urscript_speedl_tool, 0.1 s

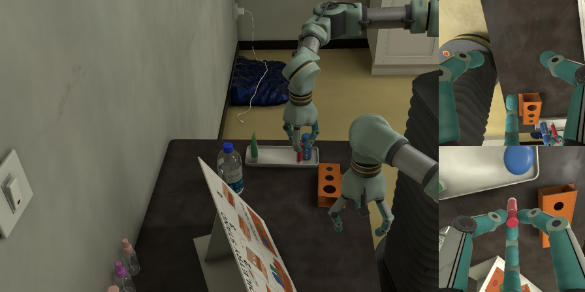R 158 872 1127, 0 100 1, 65 1 -76, 11, tips 0 -15 147, 13 8 147, -9 5 146. L 245 829 786, 0 100 0, -96 0 -29, 80, tips 0 49 147, 41 -24 146, -41 -24 147. Base. Camera 978, -5 60 80, 100 8 0

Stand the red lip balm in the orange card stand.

speedl(in_tool([0.090, 0.166, -0.028, 0.00, 0.00, 0.00]), a=5) # right
rq_move(255) # right
set_thumb([0.000, 0.000, 0.000]) # right
set_index([0.000, 0.000, 0.000]) # right
set_middle([0.000, 0.000, 0.000]) # right
speedl(in_tool([0.000, 0.000, 0.000, 0.00, 0.00, 0.00]), a=5) # left
rq_move(111) # left
set_thumb([0.000, 0.000, 0.000]) # left
set_index([0.000, 0.000, 0.000]) # left
set_middle([0.000, 0.000, 0.000]) # left
set_base([0.000, 0.000, 0.00])
